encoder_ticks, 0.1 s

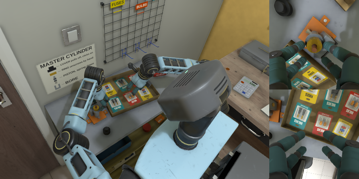R joints 50 60 -46 133 -115 99 -34, 422 -212 159, 29 2 -96, 7 -100 0, 34, tips 18 -25 131, 19 25 131, -19 25 131, -19 -25 131. L joints 67 0 -66 65 -121 100 88, 511 -37 91, 0 0 -100, 87 50 0, 34, tips 18 25 131, 19 -25 131, -19 -24 131, -19 24 131. Torso joints 699. Base. Camera 7 301 933, 41 -50 -76, -71 -70 8
2612,2730,1522,3558,745,3174,1665,34,18,-25,131,19,25,131,-19,25,131,-19,-25,131,2816,2043,1293,2790,671,3185,3048,34,18,25,131,19,-25,131,-19,-24,131,-19,24,131,699,0,0,2048

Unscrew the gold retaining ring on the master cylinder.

2613,2729,1522,3558,745,3174,1665,33,18,-26,131,19,25,131,-19,25,131,-19,-25,131,2838,2067,1242,2831,726,3167,2651,34,18,25,131,19,-25,130,-19,-25,131,-19,24,131,699,0,0,2048
